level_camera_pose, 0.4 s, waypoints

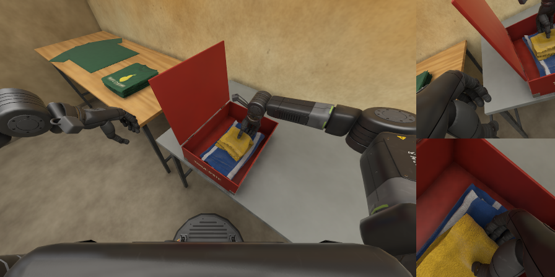R 167 547 437, -33 90 -30, 51 43 74, 41, tips 15 19 124, 21 76 125, 4 74 125, -13 73 122, -28 73 110. L -256 359 285, 20 98 1, -41 9 -91, 32, tips 15 -23 124, 21 -70 126, 4 -70 125, -13 -70 122, -28 -72 110. Base. Head 0 52. Camera 602, 0 80 60, 100 0 0
R542637359467590470551543574041t500500500i500500500m500500500r500500500l500500500 L436590321520598501459509409032t500500500i500500500m500500500r500500500l500500500 B500500500 E500500

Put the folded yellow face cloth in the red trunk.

R543636360470591473553540575042t500499500m500502500r500502500l500504499 Lt500501500
